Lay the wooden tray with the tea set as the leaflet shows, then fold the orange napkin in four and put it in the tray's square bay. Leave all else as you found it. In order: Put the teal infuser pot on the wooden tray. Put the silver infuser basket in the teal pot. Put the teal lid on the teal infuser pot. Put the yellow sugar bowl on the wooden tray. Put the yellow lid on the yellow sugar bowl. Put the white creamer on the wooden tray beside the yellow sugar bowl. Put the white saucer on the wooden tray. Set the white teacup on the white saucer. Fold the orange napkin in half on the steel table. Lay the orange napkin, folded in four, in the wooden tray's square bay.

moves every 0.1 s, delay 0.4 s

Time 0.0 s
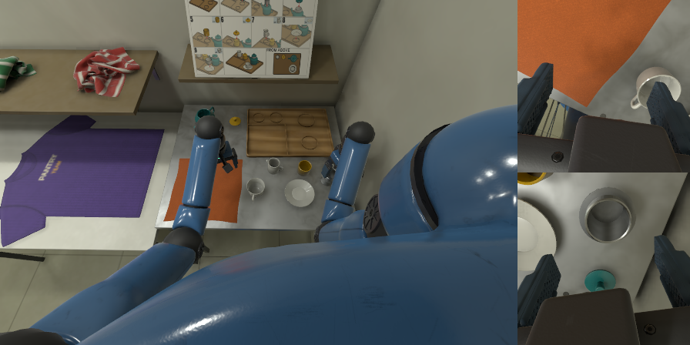C562 R580686351500600500594500534094e555650279 L469676348500600500594500535094e456639272 E480562

hold
R493498498502500500500 L494500498501498501500
R482494496506500500500 L483500494504495501500
R469490493511500500500 L470501490506492502500
R457487489515500500500 L458502486508489504500
R450485487517500500500 L452502484510487505500
R449484487517501501500 L450502483510486506500
R450488486518501503500 L451502483509486507500
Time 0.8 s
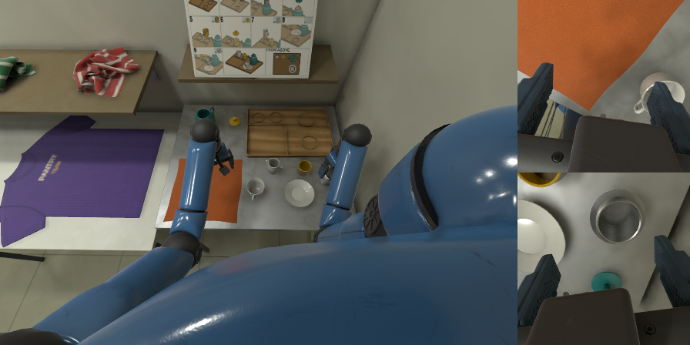C562 R575684350500600506594498534094e553650275 L464676346499600504592500539094e455641269 E480562

R451492485518501504500 L451502484509486508500
R453498481518500506500 L451502484509486508500
R456503477517499509500 L451502484508486508500
R461510473516498511500 L450501483508486508500
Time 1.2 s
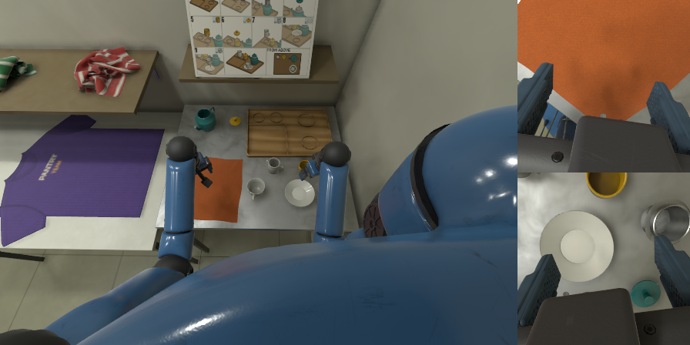C562 R554678345500595531594489532094e550651256 L444677340489598517582500557094e450646257 E480562

R466516471515497511500 L450501482507486509500
R475518473512496511500 L450501482507486510500
R484517478509495509500 L450502483506486510497
R491513487505496506500 L450502483506486510500
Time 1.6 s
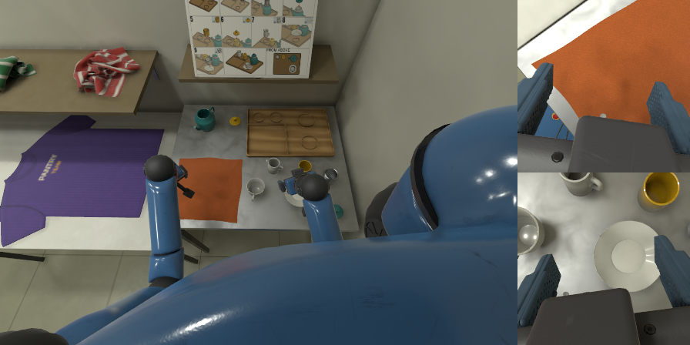C562 R534677336491583554595491529094e558644231 L422678333474593525569500573094e447650244 E480562

R496506495 L449501482505486510500
L449501482505486511500
R499500500500500500500 L449502481504486511500
L450501481503486511500
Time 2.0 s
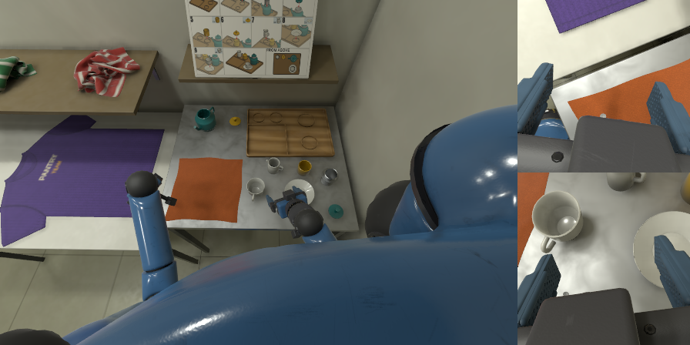C562 R524684325477571566594499534094e575634218 L399678325456586527552500586094e446651236 E480562

L451500481503486511500
L458500483503488510500
L468500487502491508500
L480500493501494505500
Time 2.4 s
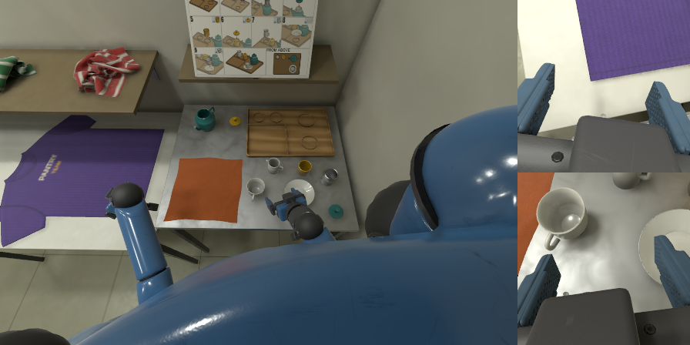C562 R524685325475571566594500535094e577633217 L377679316438576521532500595091e447651233 E480562

L492500498500497502500
hold
hold
hold
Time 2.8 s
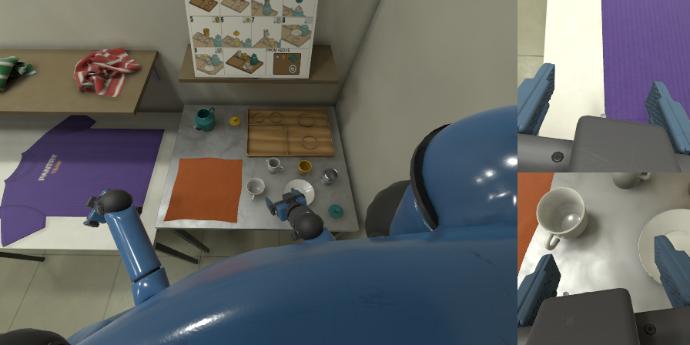C562 R524685325475571566594500535094e577633217 L361679309426566513517500599091e445651234 E480562

hold
B500500499
B501500493
B503501482
L500500500 B506502469
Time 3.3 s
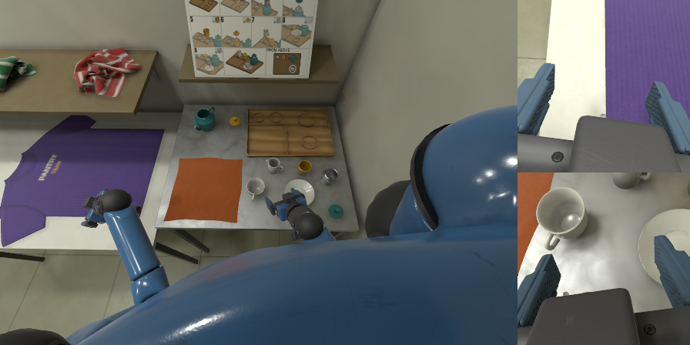C562 R524685325476571566594500535094e577633217 L360679309425565512515500599091e444651235 E480562

B508502458
B509502448
B511502439
R501500500 B512502432
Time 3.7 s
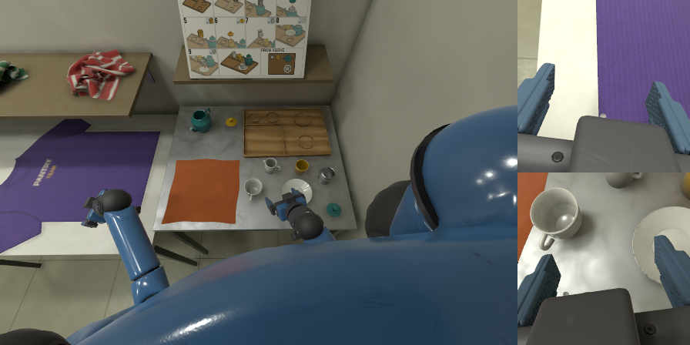C562 R524685325476571566594500534094e577633218 L360679310425565512515500599091e444651234 E480562

B513502428
B513503425
B513503424
B513502425
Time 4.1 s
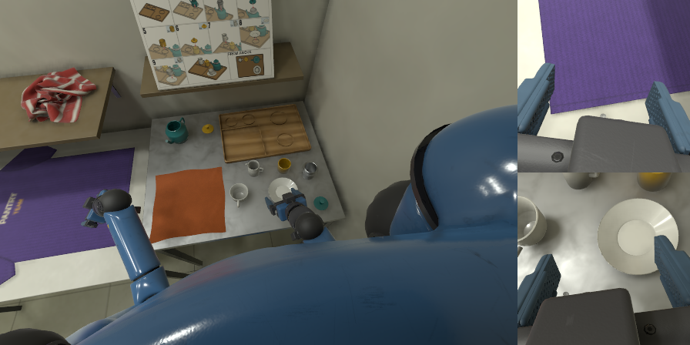C562 R524685325476571566594500535094e578633218 L360679309425565512515500599091e445651232 E480562

B513502428
B512503434
B510502441
B509502449
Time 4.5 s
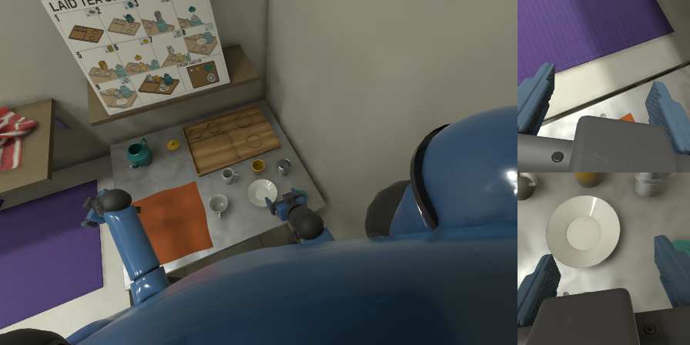C562 R524685325476571566594500535094e578633218 L360679309425565512515500599091e445651232 E480562

B507502459
B505501471
B503500483
R500500499
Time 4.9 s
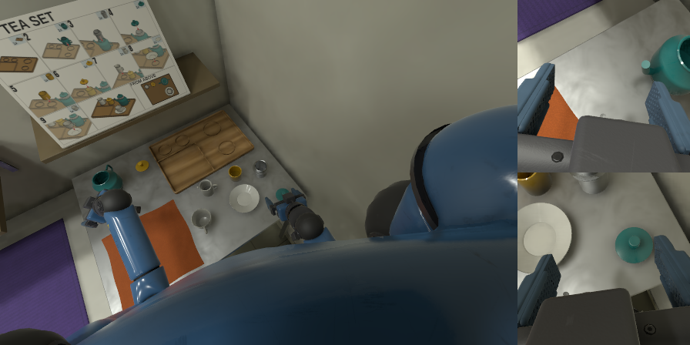C562 R524685325476571566594500535094e577633217 L360679309425565511515500599091e445651233 E480562

hold
hold
hold
hold
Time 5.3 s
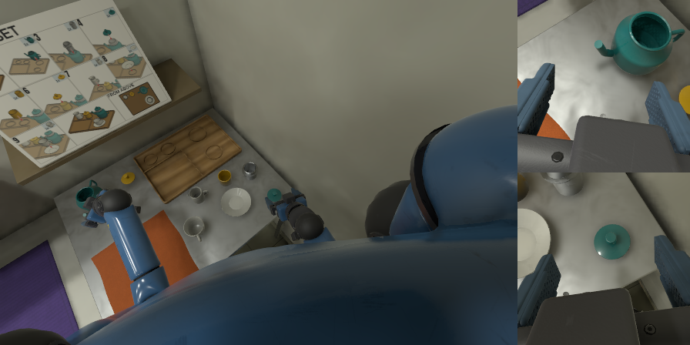C562 R524685325475571566594500535094e577633217 L360679309425565511515500599091e445651234 E480562

hold
hold
E512499
E538496
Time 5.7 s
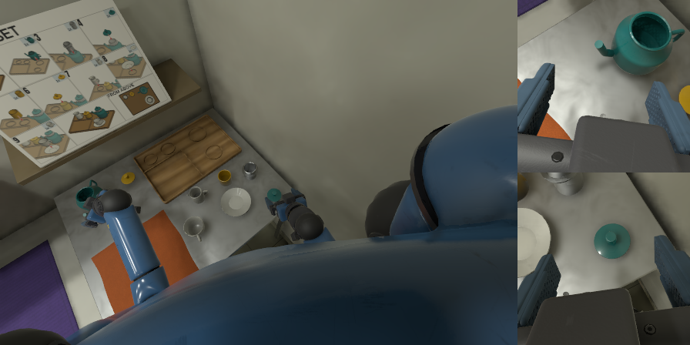C562 R524685325476571566594500535094e577633217 L360679309425565512515500599091e444651235 E480562

E571491
E600488
E614486
E610487
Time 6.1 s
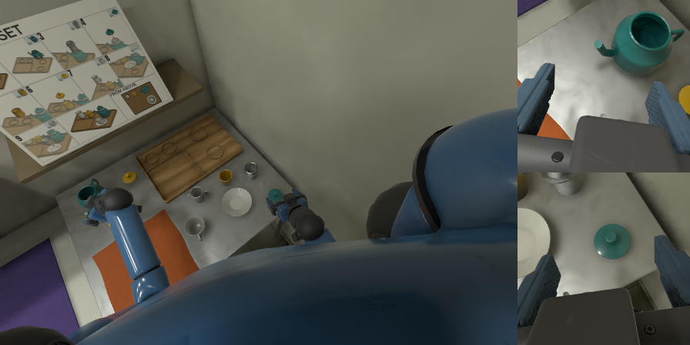C562 R526685324477571567595500532094e577633215 L362679313426565513518500598091e444651236 E481562

E587490
E553494
hold
hold
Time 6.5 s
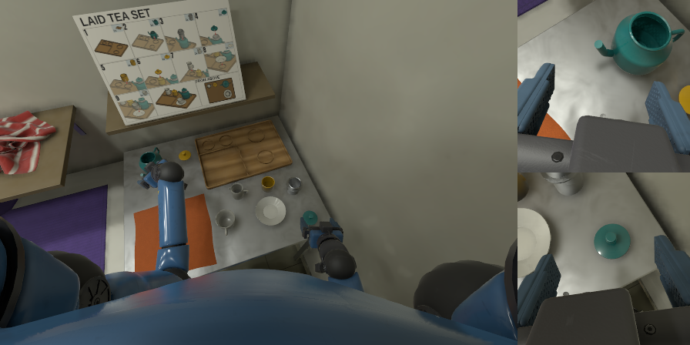C559 R560686307506571570600500491094e563634186 L406680363437565542556500583091e450652259 E505559

hold
hold
hold
hold
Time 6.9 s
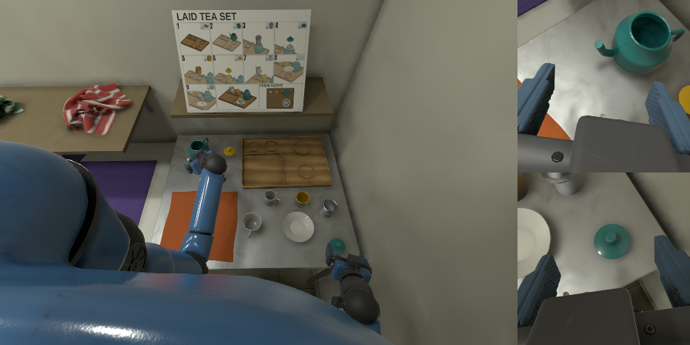C558 R576687291523571567595500468094e550634173 L439680382449565556574500567091e458652270 E519557

R499503511502500499500 L500504512
R497507523504500499494 L501508525
R496510537506500498500 L502513538
R496513547508499497490 L502516546
R495514550509499497500 L502514542500501500500
R495514548508500497492 L501510530
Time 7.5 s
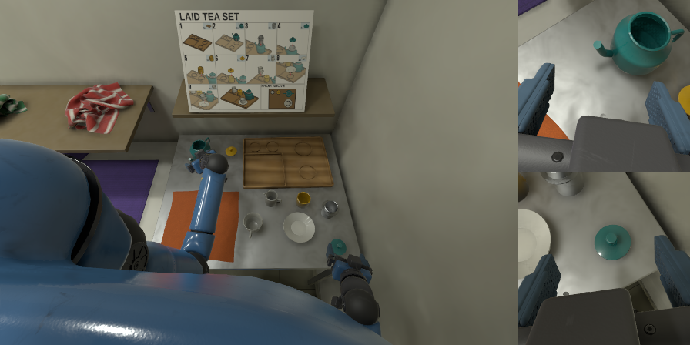C558 R576687292524570568594500467094e551635174 L440681384450565556574500567091e458652273 E519557

R495510538507500498500 L500505515
R496506526505499499500
R498503512503499499500
hold
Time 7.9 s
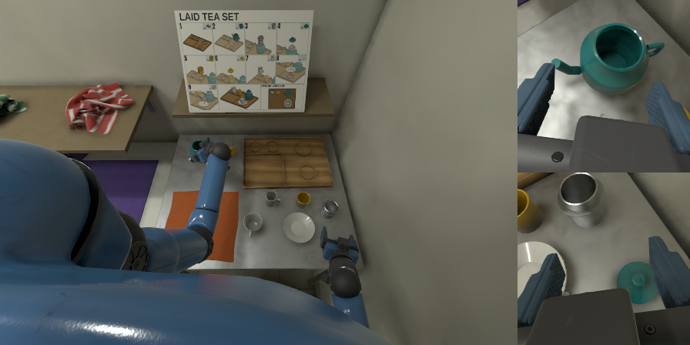C558 R574693310526561575595500468084e558643187 L440687401449565556575500567091e460648289 E519557

R500500499500500500500
R500500500
hold
hold
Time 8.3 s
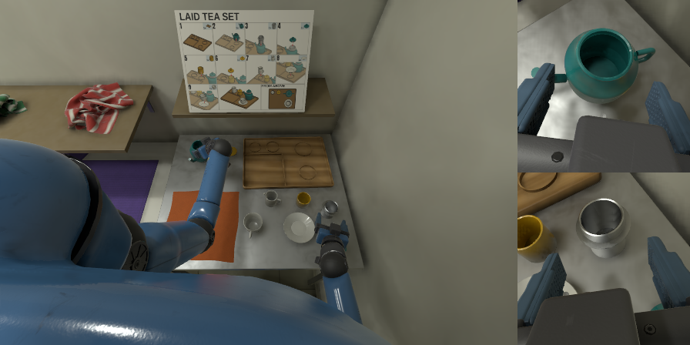C558 R573696323526554580595500468082e560648198 L441688406450565557575500566091e461647293 E519557

Re500504499 Le500504500
R500499499e500508498 Le500508500
Re500510498 Le500511500
Re500512498 L500498500e500512501
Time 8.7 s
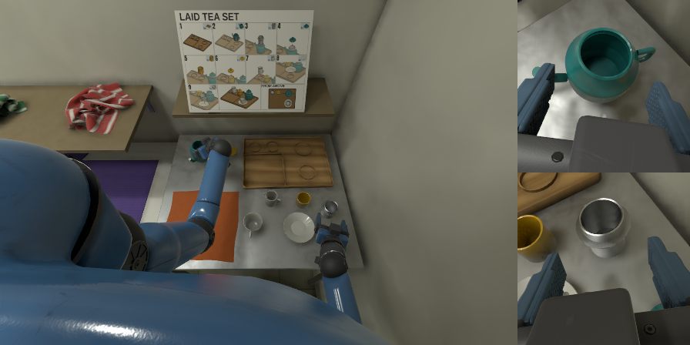C558 R573696323526554580595500468082e559648198 L441688406450565557575500566091e460647293 E519557

R500499500e500514498 Le500515501
Re500517498 Le500517501
Re500519498 Le500518502
Re500520499 Le500519503
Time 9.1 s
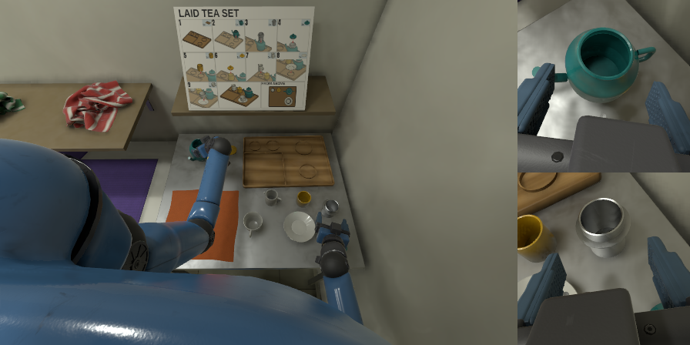C558 R573693323526554580595500468082e560648198 L441686406450565557575500566091e461647293 E519557

Re500520499 Le500519503
Re500520500 Le500519503
Re500520501 Le501519504
Re500521501 Le501519505
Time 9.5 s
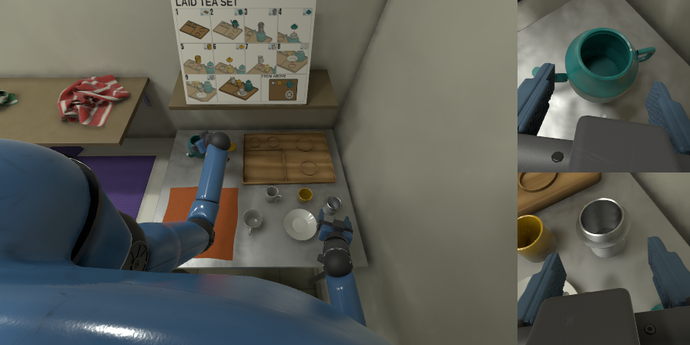C558 R573686323526554580595500468082e560647196 L441678405450565557575500566091e461647293 E519557

Re500521502 Le501519505
Re500521503 Le501518505
Re500519503 L500500500e501516505
R500500500e500516503 Le501513505
